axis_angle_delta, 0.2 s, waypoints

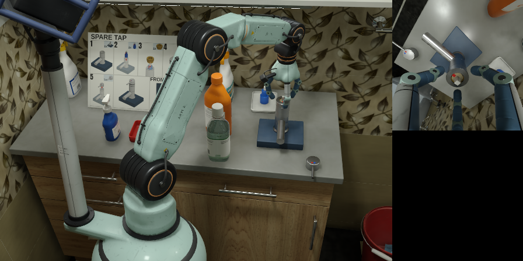R 466 -278 169, 1 0 -100, 94 35 1, 58, tips 0 -37 147, 32 18 147, -32 18 147. Camera -781 -447 1069, 72 28 -64, 32 -94 -6

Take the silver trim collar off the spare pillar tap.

position: 0.0 0.0 -0.7; rotation: -0.50 -0.83 0.24 0.1; gripper: 5.9; thumb: 0.0 0.0 0.0; index: 0.0 0.0 0.0; middle: 0.0 0.1 0.0
